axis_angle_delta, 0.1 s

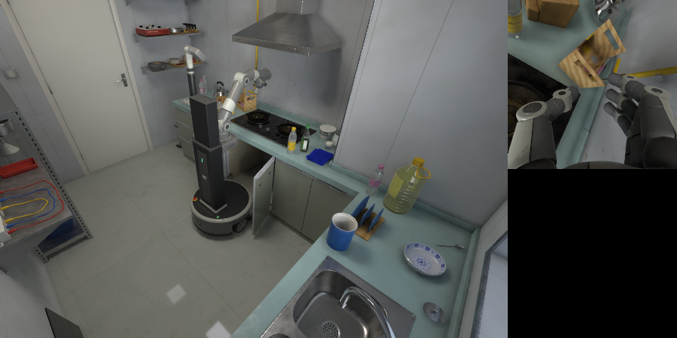R 774 278 1079, 27 67 -69, 74 31 59, 48, tips 0 -37 176, 30 34 178, 0 34 178, -30 34 178. Base. Camera -1072 -1360 1859, 61 54 -59, 67 -74 2

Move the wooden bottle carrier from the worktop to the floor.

position: 0.7 2.4 -1.0; rotation: -0.24 -0.59 0.77 9.7; gripper: 4.8; thumb: 0.0 0.0 0.0; index: 0.0 0.1 0.0; middle: 0.0 0.1 0.0; ring: 0.0 0.1 0.0
base: 0.0 0.0 0.0
